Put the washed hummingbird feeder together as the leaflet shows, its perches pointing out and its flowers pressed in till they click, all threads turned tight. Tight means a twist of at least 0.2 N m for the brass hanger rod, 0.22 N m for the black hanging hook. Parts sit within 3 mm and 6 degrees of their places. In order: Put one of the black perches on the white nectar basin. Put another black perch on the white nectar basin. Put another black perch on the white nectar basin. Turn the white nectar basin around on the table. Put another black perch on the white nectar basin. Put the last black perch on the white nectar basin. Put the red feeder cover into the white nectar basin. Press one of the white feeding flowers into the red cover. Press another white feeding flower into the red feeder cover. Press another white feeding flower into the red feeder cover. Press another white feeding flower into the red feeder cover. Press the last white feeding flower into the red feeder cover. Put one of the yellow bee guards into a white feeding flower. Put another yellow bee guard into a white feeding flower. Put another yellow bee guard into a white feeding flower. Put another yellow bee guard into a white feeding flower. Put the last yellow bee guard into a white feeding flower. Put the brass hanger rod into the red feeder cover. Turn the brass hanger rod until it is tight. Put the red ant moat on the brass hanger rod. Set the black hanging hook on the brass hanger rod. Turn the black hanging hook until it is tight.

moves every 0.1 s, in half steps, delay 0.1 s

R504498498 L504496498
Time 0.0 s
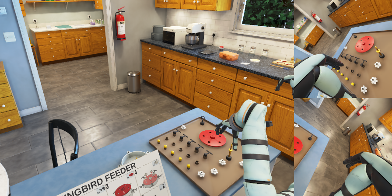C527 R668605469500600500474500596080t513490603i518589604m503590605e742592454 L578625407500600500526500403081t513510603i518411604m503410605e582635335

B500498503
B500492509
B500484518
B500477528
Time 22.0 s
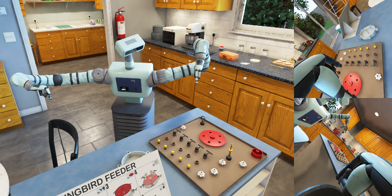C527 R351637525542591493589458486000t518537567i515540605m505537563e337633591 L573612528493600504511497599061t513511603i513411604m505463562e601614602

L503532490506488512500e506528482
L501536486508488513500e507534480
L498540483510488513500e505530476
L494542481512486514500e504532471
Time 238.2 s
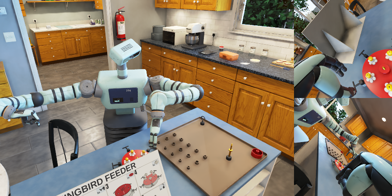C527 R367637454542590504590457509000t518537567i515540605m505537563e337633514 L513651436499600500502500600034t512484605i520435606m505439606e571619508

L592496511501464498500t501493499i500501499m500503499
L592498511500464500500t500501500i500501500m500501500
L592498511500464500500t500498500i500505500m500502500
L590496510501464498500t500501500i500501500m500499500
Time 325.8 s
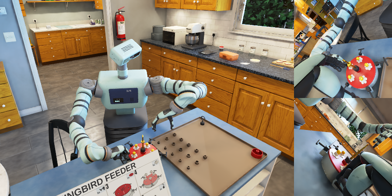C527 R472677439536591522577458549000t518537568i514540605m505537563e405651478 L524640449500600500599500514070t513502605i520419606m506419605e577617515

L572496504500462500500
L570498503500462500500
L570496503500464500500
L572496504501464498500
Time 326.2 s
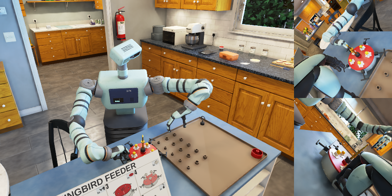C527 R473677439536591522577458549000t518537568i514540605m505537563e405651478 L540641450500600500591500542070t513502605i520419606m506419605e584616525

L572496504501462498500e515490536
L570498503500462500500e515492536
L569496504498464499500e513496530
L570496503498464499500e510494527
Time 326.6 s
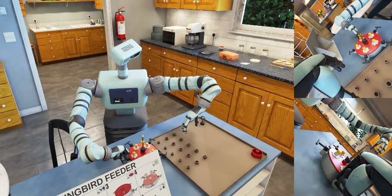C527 R472677439536591522577458549000t518537568i514540605m505537563e405651478 L557641450499600501575500566070t513502605i520419606m506419605e588615534

L570496503500462500500
L570496503500462500500
L569496504500464497500
L571496505500464497500
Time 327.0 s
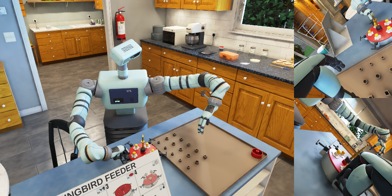C527 R473677439536591522577458549000t518537568i514540605m505537563e405651478 L573640450499600500553500585070t513502605i520419606m506419605e590613540

L572498504500462500500
L570500503500462500500
L570500503498464499500
L570500503500464497500
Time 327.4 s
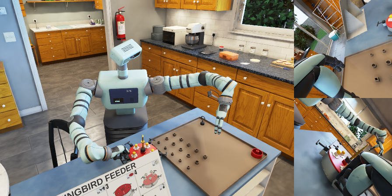C527 R473677439536591522577458549000t518537568i514540605m505537563e405651478 L590641451499600500527500596070t513502605i520419606m506419605e590613544

L569502504501462498500
L568504503500462500500
L569506501498462499500
L570510503500462497500
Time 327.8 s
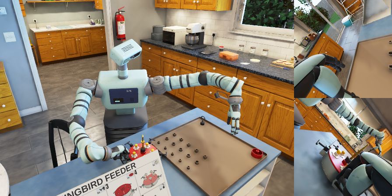C527 R473677439536591522577458549000t518537568i514540605m505537563e405651478 L606642451499600500499500600070t513502605i520419606m506419605e591613544

L568514503500464497500
L566516502498464499500
L566518502500462500500
L563524502501462498500
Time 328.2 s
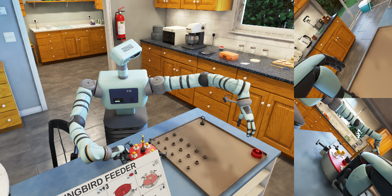C527 R473677439536591522577458549000t518537568i514540605m505537563e404651478 L622646451499600500471500596070t513502605i520419606m506419605e590615541

L560532503500462497500e493508472
L558538503500462497500
L552542504500464497500
L543550502500464497500
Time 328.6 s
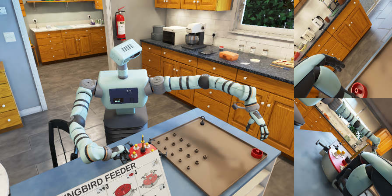C527 R472677439536591522577458549000t518537568i514540605m505537563e405651478 L637656452499600500442499581070t513502605i520419606m506419605e589618536

L534558501500462497500
L523562500500462500500
L513564500500464500500
L504548501500474497500
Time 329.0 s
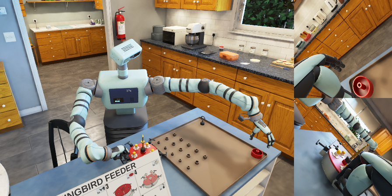C527 R473677439536591522577458549000t518537568i514540605m505537563e405651478 L643668451499600500423499564070t513502605i520419606m506419605e588623531

L499520504500488497500
hold
hold
hold
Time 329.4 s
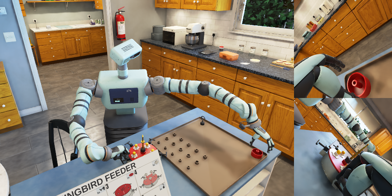C527 R472677439536591522577458549000t518537568i514540605m505537563e405651478 L644673452500600500418500557070t513502605i520419606m506419605e588624530

hold
hold
L494494501
hold
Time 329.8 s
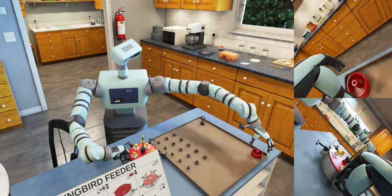C527 R473677439536591522577458549000t518537568i514540605m505537563e405651478 L644673451500600500418500557070t513502605i520419606m506419605e588624530

hold
hold
L495512504
L495528504
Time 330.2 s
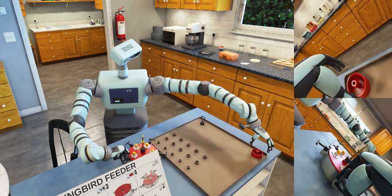C527 R472677439536591522577458549000t518537568i514540605m505537563e405651478 L644674451500600499418500557070t513502605i520419606m506419605e588624530

L496530502
L496526502
L498512503501500498500
L498500503
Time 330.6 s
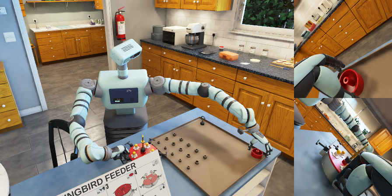C527 R472677439536591522577458549000t518537568i514540605m505537563e405651478 L644680451500600500418500557070t513502605i520419606m506420605e588627530

hold
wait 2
Lt500497500i500504500m500505500
hold
Lt500497500i500504500m500505500
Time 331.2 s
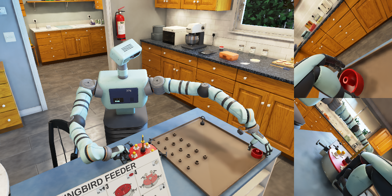C527 R472677439536591522577458549000t518537568i514540605m505537563e405651478 L644680451501600500418500557066t513500605i520422606m506421605e588627530

Lt500497499i500504499m500505500
Li500504500m500505500
Lt500497500i500505500m500505500
Lt500495500i500506500m500505500
